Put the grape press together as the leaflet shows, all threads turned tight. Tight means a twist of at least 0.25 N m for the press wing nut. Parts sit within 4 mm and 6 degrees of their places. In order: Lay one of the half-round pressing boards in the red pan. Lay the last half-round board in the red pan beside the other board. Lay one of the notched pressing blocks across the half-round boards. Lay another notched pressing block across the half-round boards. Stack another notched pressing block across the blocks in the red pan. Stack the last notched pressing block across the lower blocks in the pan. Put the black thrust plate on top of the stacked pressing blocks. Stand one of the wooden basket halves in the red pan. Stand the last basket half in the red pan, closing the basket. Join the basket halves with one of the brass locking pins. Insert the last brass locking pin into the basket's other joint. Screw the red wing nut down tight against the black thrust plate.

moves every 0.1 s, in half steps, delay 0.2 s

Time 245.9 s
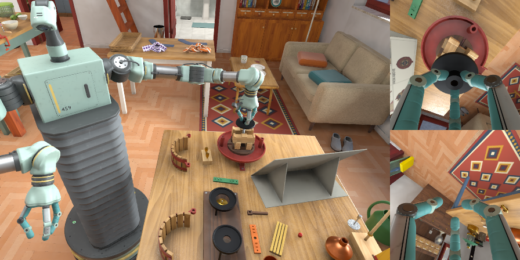C537 R392679348504580440598509518040t500466646i520511647m477514646e331615348 L572676505501600500414501550025t500519646i518489646m483490646e506627531

L492492500
hold
hold
hold
hold
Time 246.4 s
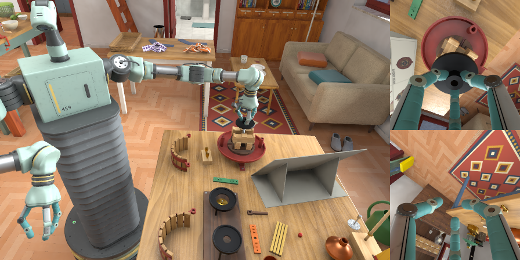C537 R392679348504580440598509518040t500466646i520511647m477514646e331615348 L571676505501600501414501550025t500519646i518489646m483490646e505627531

L496502501
L496512499
L496524499
L496532499
L496540499
L496544501
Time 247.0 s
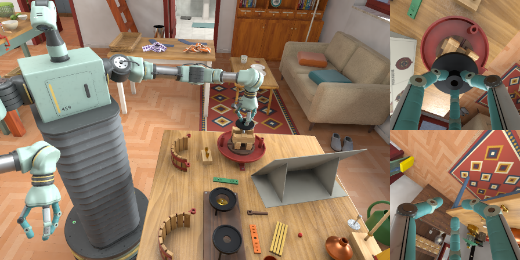C537 R392679348504580440598509518040t500466646i520511647m477514646e331615348 L571678505501600500414501550025t500519646i518489646m483490646e505628531

L496540501
L496532501i470519478
L496520501
hold
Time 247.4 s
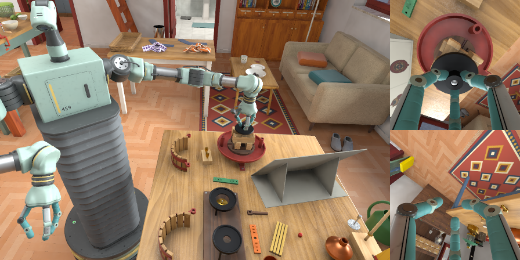C537 R392679348504580440598509518040t500466646i520511647m477514646e331615348 L571686504501600500414501551025t500519646i518489646m483490646e505631531

hold
hold
hold
L496496501t500481490i476515485m524514485
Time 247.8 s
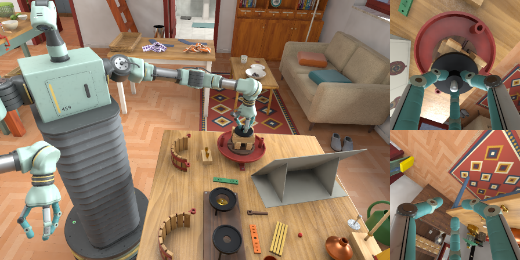C537 R392679348504580440598509518040t500466646i520511647m477514646e331615348 L572689504501600500414501550025t500519646i518489646m483490646e505633530

Lt500493497i491505496m509505496
Lt500501500i501500500m499500500
Lt500502500i502499500m498499500
Lt500503500i502499500m498499500
L496496501t500503500i503499500m497498500
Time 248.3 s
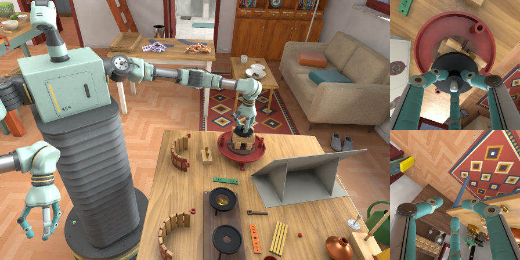C537 R392679348504580440598509518040t500466646i520511647m477514646e331615348 L571689504502600500414501550027t500521646i519489646m482489646e505633530

Lt500506500i505498500m495497500
Li503498500
hold
Li501499500
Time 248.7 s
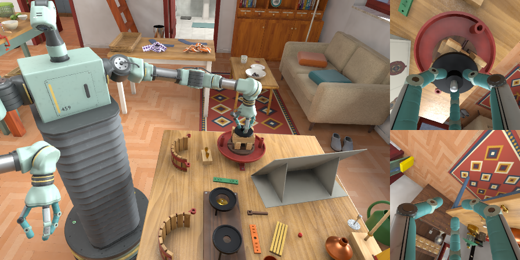C537 R392679348504580440598509518040t500466646i520511647m477514646e331615348 L571689504502600500414501550037t500526646i524487646m477487646e505633530

Lt500501500
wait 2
L496472501t500498499i498502499m502502499
L494448499t500492498i490506497m509506497
L485426486t500497499i496502499m504502499
L474420469t500492498i489506496m511506496
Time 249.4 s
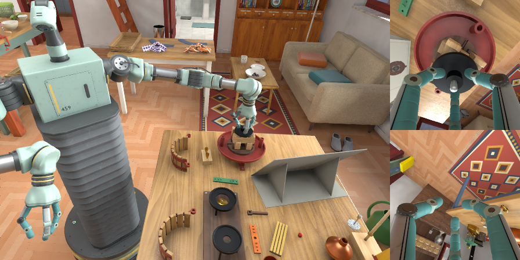C537 R392679348504580440598509518040t500466646i520511647m477514646e331615348 L571689504501600501414501550041t500529646i525486646m476486646e505632530

L458426449500498500500t500503502i504497502m496498502
L444436430i505497502m495497502
L431448410500496500500t500505502
L421458398500494500500
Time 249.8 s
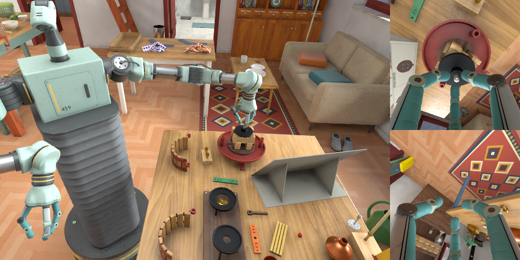C537 R392679348504580440598509518040t500466646i520511647m477514646e331615348 L569678501502600500414501550024t500522645i517490644m484490644e505628532

L413470387500494502500
L410478383500494502500
L407486380500494502500
L407492378500494502500
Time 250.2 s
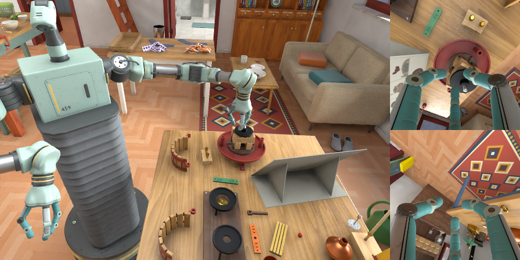C537 R392679348504580440598509518040t500466646i520511647m477514646e331615348 L559671486502600501412501548037t500527647i523487646m477487646e505627532

L406498375500494502500
L408502376498494501500e512520423
L408506376498494500500e509522416
L407510378498494500500e507524409
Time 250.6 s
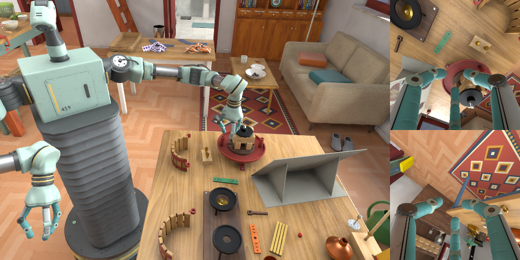C537 R392679348504580440598509518040t500466646i520511647m477514646e332615348 L545670467501600501411501545038t500527647i523486646m477487646e507627525

L405512377e504520402
L407514378500494502500e501516398
L407518378e496520392
L409520378500494500500e491520389
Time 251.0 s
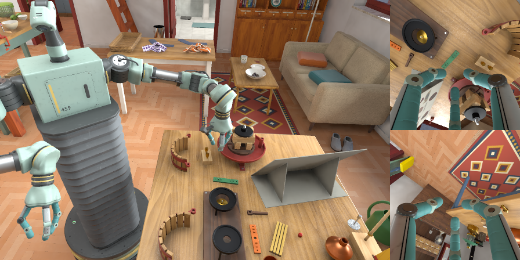C537 R392679348504580440598509518040t500466646i520511647m477514646e332614348 L532672448501600500410501543038t500527647i523486646m477487646e509630512

L409524378500494500500e483524385
L409526380e478522382
L409530380498494500500e470526380
L408532382e462530380
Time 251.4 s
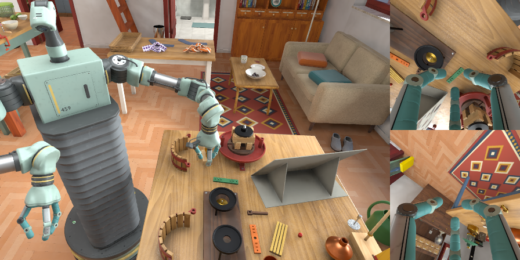C537 R392679348504580440598509518040t500466646i520511647m477514646e332615348 L518675429501600501408500540038t500527647i523486646m477487646e508633496

L410536383498494500500e454532379
L410538383e446532379
L412544383500494502500e437534381
L412548385e429534381
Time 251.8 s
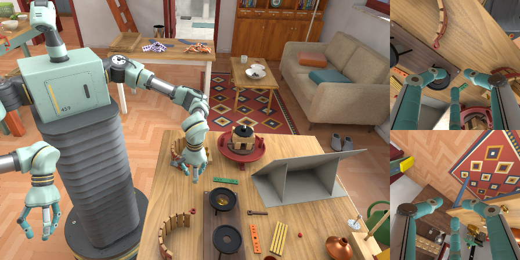C537 R391679348504580440598509518040t500466646i520511647m477514646e332614348 L505680410501600501407501537038t500527647i523486646m477487646e504637479

L415554388500494500500e419536387
L418558393
L426560405498496500500
L437560420
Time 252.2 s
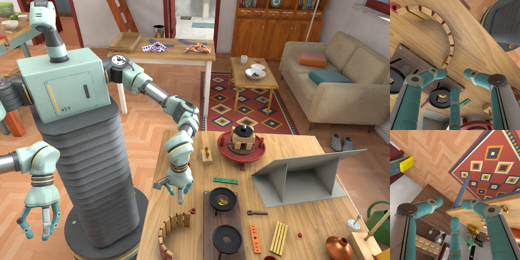C537 R391679348504580440598509518040t500466646i520511647m477514646e332615348 L492688392500600501406500535038t500527647i523486646m477487646e494641461

L454554442
L468544462
L482528479
hold
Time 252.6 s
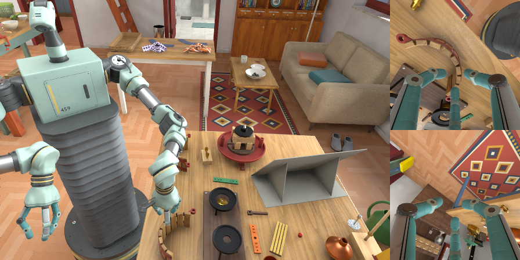C537 R391679348504580440598509518040t500466646i520511647m477514646e332614348 L482697377500600501406500533038t500527647i523486646m477487646e482646447

hold
hold
hold
hold
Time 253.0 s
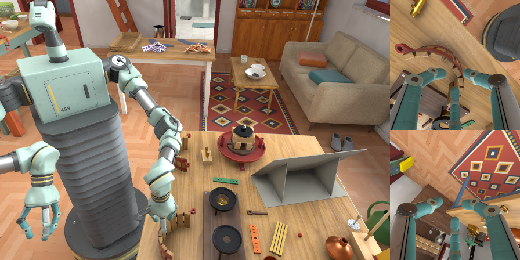C537 R391679348504580440598509518040t500466646i520511647m477514646e332614348 L480701374500600500406500533038t500527647i523486646m477487646e479647445

hold
L501496504
L504498507
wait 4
L500510502
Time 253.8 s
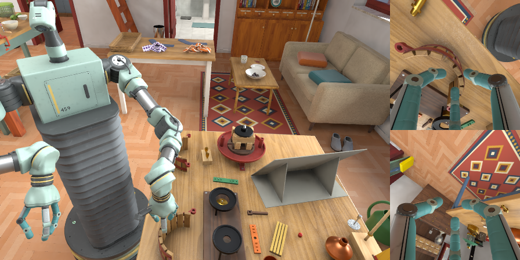C537 R391679348504580440598509518040t500466646i520511647m477514646e332614348 L480702375500600500406500533038t500527647i523486646m477487646e479648445

L500526502
L498538501
L499542504
L497538503
L499530504
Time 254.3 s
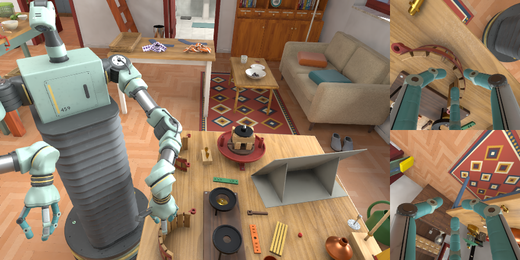C537 R391679348504580440598509518040t500466646i520511647m477514646e332614348 L480705375500600500406500533038t500527647i523486646m477487646e478649445

L499520504
hold
hold
hold
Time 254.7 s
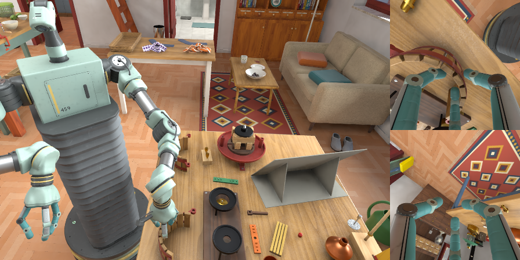C537 R391679348504580440598509518040t500466646i520511647m477514646e332614348 L480710375500600500406500533038t500527647i523486646m477487646e477652445

hold
Lt500494500i496502500m504502500
hold
Lt500494500i496502500m504502500
Lt500494500i496502500m504502500
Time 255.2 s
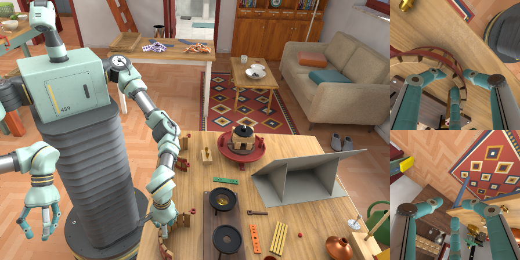C537 R391679348504580440598509518040t500466646i520511647m477514646e332614348 L480711375500600500406500533034t500524647i522487646m478487646e477652445

Lt500495500i496502500m504502500
Lt500500499i496503500m504502500
Lt500501499i496503500m504503500
Li496503500m504503500
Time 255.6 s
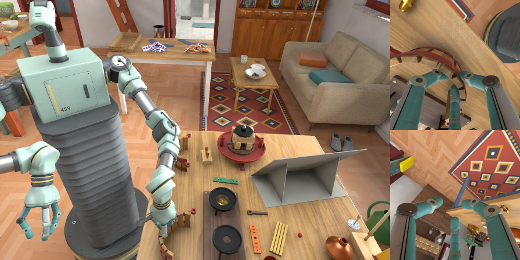C537 R391679348504580440598509518040t500466646i520511647m477514646e332614348 L480711375500600500406500533023t500518647i517490646m483490646e477652445

Li496503500m504503500
Li496503500m504503500
Li496503500m504503500
Li495503500m504503500
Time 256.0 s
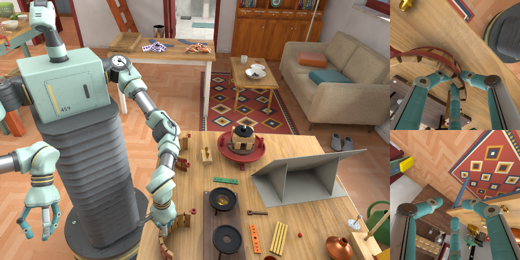C537 R391679348504580440598509518040t500466646i520511647m477514646e332614348 L480711375500600500406500533017t500520646i513492647m487492647e477652445

Li495503500m505503500
Li495503499m500500499
Lt500495498i493505496m507504496
Lt500484493i483511487m518511487
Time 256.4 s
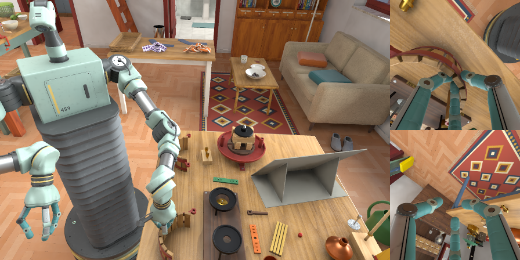C537 R391679348504580440598509518040t500466646i520511647m477514646e332614348 L481711375500600500406500533012t500520646i509494648m491494647e477652445

Lt500476487i474517477m527517478
Lt500474485i473517475m528517475
Li472517474
hold
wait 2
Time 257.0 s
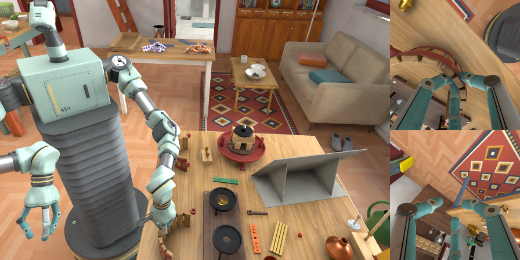C537 R391679348504580440598509518040t500466646i520511647m477514646e332614348 L480711375500600500406500533005t500518646i505496645m495496645e477652445

L500474502
L500450502
L500416502
L499388504
L499370504
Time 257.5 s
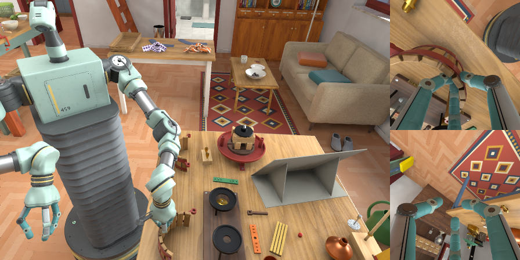C537 R391679348504580440598509518040t500466646i520511647m477514646e332614348 L480708374500600500406500533005t500518645i505496645m495495645e477651445

L499360504
L499358504
L499356504e518414484
L499358504
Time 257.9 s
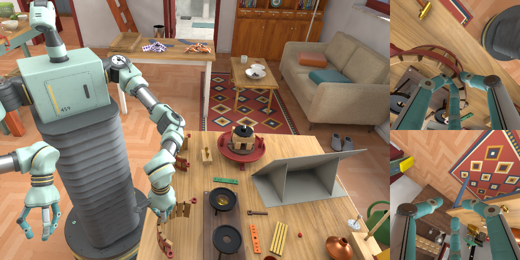C537 R391679348504580440598509518040t500466646i520511647m477514646e332614348 L480689374500600500406500533005t500517645i505495645m495495645e482642445

L499362504
L499374504
L499390504
L499416504
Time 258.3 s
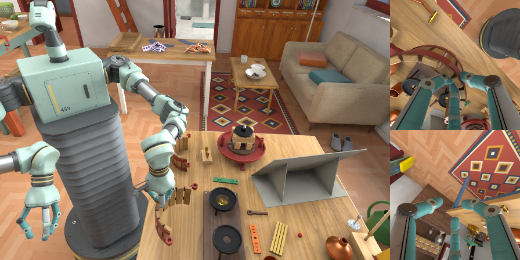C537 R391679348504580440598509518040t500466646i520511647m477514646e332614348 L480668374500600500406500533005t500517645i505495645m495495645e485628443

L499440504
L499464504
hold
hold
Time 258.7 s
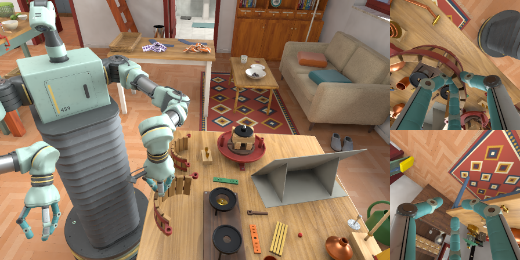C537 R391679348504580440598509518040t500466646i520511647m477514646e332614348 L480656375500600500406500533005t500517645i505495645m495495645e487617442

hold
hold
B499501500
B495505499
B489511498
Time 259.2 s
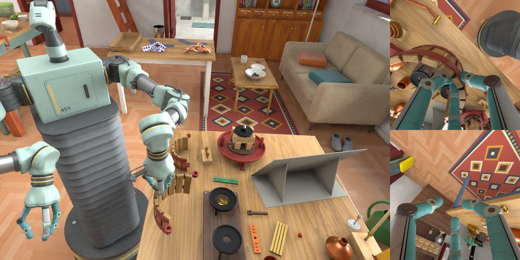C537 R391679348504580440598509518040t500466646i520511647m477514646e332614348 L480655374500600500406500533005t500517645i505495645m495495645e487615442

B483518498
B477524497
B471530497
B466535496
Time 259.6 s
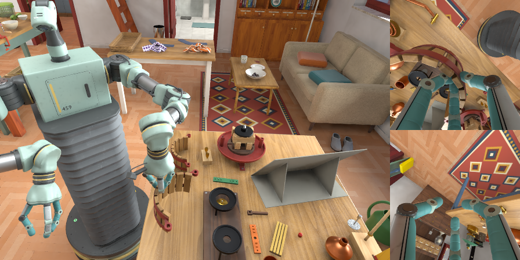C537 R391680352504580440598509518040t500466646i520511647m477514646e332614353 L480655378500600501406500534005t500517645i505495645m495495645e488615447

B462540495
B459544494
B455547494
B452550494
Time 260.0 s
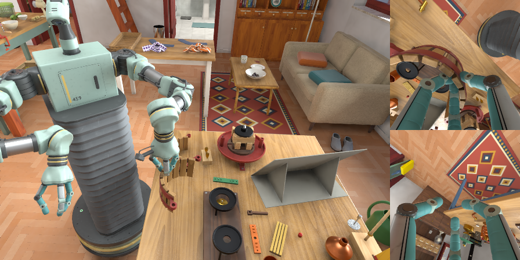C537 R393679372503580440598509517040t500466646i520511647m477514646e334614372 L483655397500600500406500535005t500517645i505495645m495495645e491615465

B450552493
L499494506498500500500 B449554493
B448555493
B447556493
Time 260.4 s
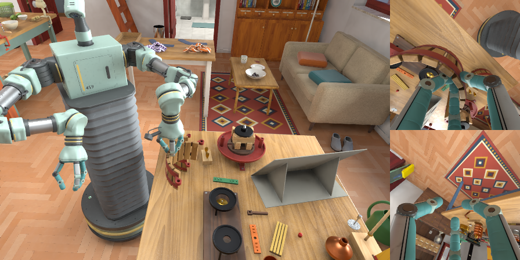C537 R396679398502580440598509515040t500466646i520511647m477514646e336614400 L486655422500600501407500536005t500517645i505495645m495495645e495615490

B448555493
B449553493
L499496504 B451551493
B454549494
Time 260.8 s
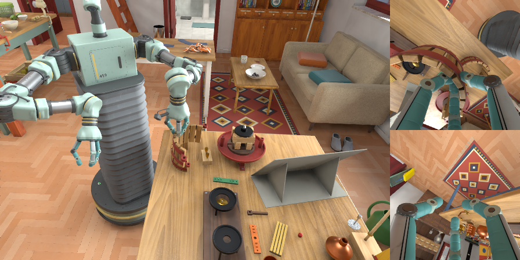C537 R400679429500580440599509513040t500466646i520511647m477514646e340614431 L490655450500600500408500538005t500517645i505495645m495495645e500615517

B457545494
B461541495
B465536495
B470531496
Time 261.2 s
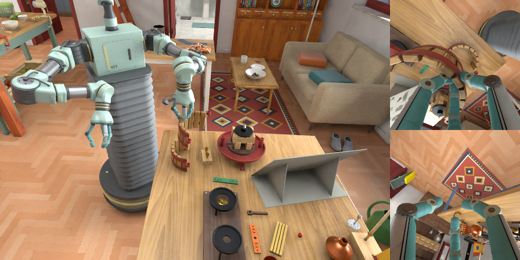C537 R404679455499580439599509511040t500466646i520511647m477514646e344615459 L494655476500600500408500540005t500517645i505495645m495495645e505615542

B475526497
B481520498
B487514498
B493507499
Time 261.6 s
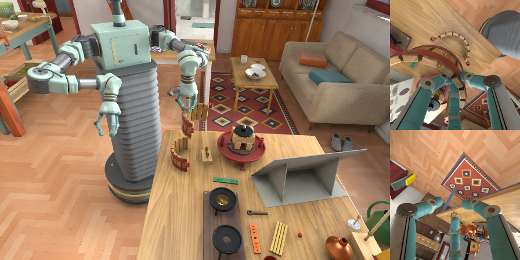C537 R406679473499580439599509510040t500466646i520511647m477514646e347615478 L497655492500600500409500541005t500517645i505495645m495495645e509615559

B498504499
B502506497
B504512493
B506520489
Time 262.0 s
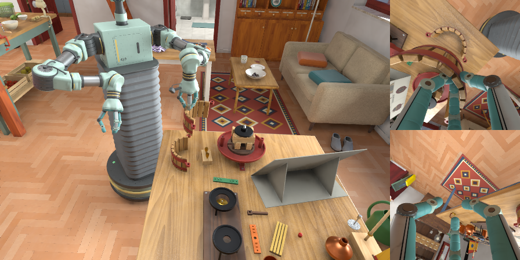C537 R407679478498580439599509510040t500466646i520511647m477514646e348615483 L498655497500600500409500541005t500517645i505495645m495495645e510616564

B508527486
B510534482
B512540479
B513546476
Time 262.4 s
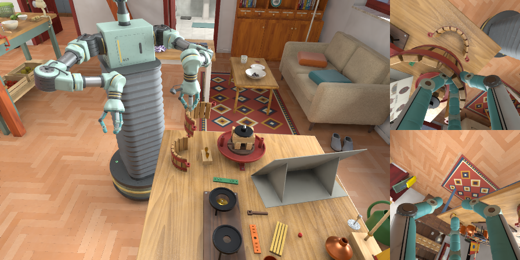C537 R410679479497580440599509507040t500466646i520511647m477514646e352614486 L501655495500600500410500544005t500517645i505495645m495495645e517615563

B515551473
B517556470
B519561468
B520565466
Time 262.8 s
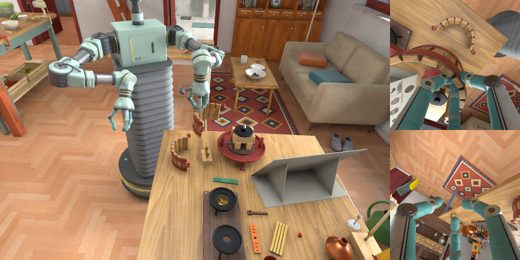C537 R420679484493580440600509501040t500466646i520511647m477514646e361614494 L512655494500600500413500549005t500517645i505495645m495495645e531616560

B521567464
B522570463
B523572462
B524574461
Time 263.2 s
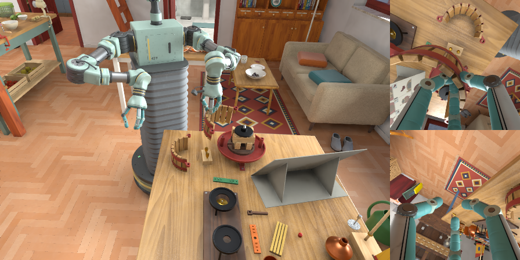C537 R434679489487580441599509491040t500466646i520511647m477514646e377614505 L527655490500600500418500558005t500517645i505495645m495495645e552615553

B524574460
B523574460
B523573461
B523572462
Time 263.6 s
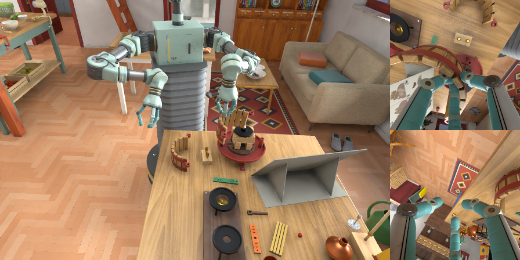C537 R451679492481580443598509480040t500466646i520511647m477514646e395615515 L543655483500600500425500566005t500517645i505495645m495495645e575615544

B522570463
B521568464
B520564465
B519560467
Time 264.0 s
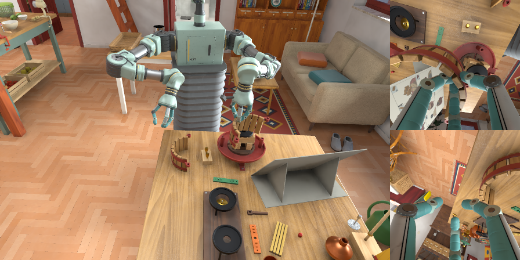C537 R468679494475580445595509470040t500466646i520511647m477514646e415615522 L559655475500600500433500574005t500517645i505495645m495495645e596615532

B517556470
B515551474
B513545476
B512539479
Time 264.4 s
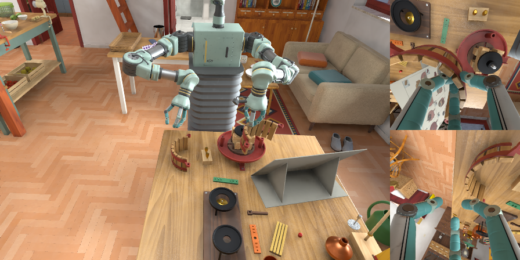C537 R482679494469580448592509461040t500466646i520511647m477514646e432614528 L571655467500600500440500580005t500517645i505495645m495495645e613615520

B510533482
B508527486
B506520490
B504513493
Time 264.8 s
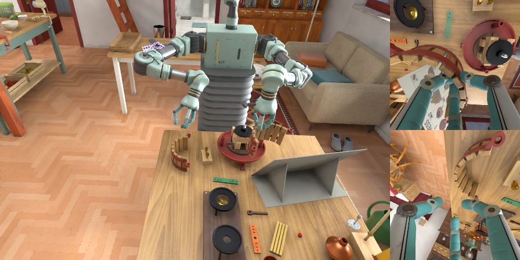C537 R492679494466580450589510455040t500466646i520511647m477514646e443614530 L579655461500600500445500584005t500517645i505495645m495495645e624615511

hold
hold
hold
L495482523498504500500 B500500500
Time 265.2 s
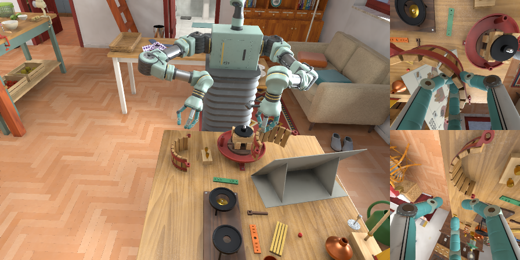C537 R495679493465580451588510453040t500466646i520511647m477514646e447614531 L581655459500600500447500585005t500517645i505495645m495495645e628615508

L498472545498510500500
L496468581498518500500e548470507
L495472612498526500500e557470511
L489484637498532500500
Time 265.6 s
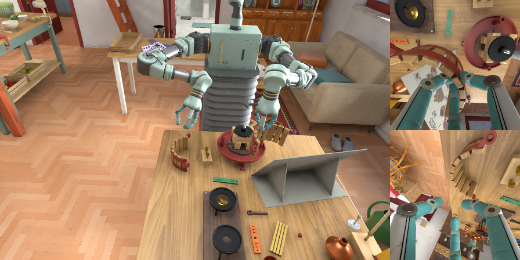C537 R494679494465580450588509453040t500466646i520511647m477514646e447614531 L580653461500600500448500586005t500517645i505495645m495495645e629614508

L486496649496534499500
L485508653496534499500
L483516652496534499500
L486524649498534500500
